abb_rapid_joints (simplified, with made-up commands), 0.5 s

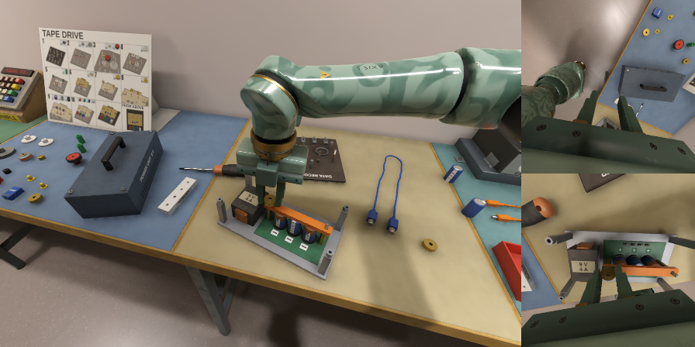R joints 117 15 -100 96 -108 99 63, 491 -19 921, 0 0 -100, -25 -97 0, 24. L joints 154 63 -109 101 -120 145 -109, 440 361 1124, 0 0 -100, 100 0 0, 36. Torso joints 216. Base. Head 0 43. Camera 204 0 1254, 73 0 -68, 0 -100 0
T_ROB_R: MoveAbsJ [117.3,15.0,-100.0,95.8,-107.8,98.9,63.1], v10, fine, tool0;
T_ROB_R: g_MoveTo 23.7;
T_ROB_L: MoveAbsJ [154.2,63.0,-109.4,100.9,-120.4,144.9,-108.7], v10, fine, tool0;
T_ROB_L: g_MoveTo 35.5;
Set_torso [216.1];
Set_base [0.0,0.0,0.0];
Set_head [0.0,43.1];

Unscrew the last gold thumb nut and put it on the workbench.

T_ROB_R: MoveAbsJ [120.6,14.5,-103.9,96.0,-103.2,94.5,0.9], v40, fine, tool0;
T_ROB_R: g_MoveTo 17.8;
